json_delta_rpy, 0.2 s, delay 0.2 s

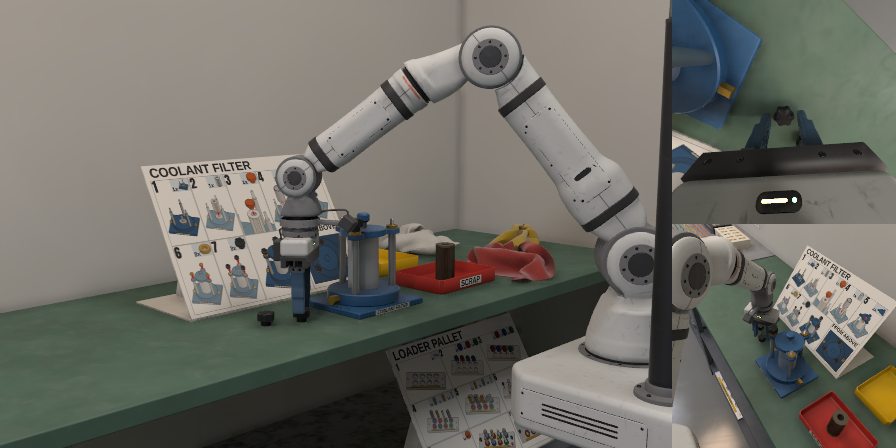R 495 344 32, -1 1 -100, -61 79 1, 38. Camera -603 1277 401, 72 -67 -16, -68 -73 -1

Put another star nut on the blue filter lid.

{"arm": {"position": {"x": 0.0, "y": 0.0, "z": -1.3}}}
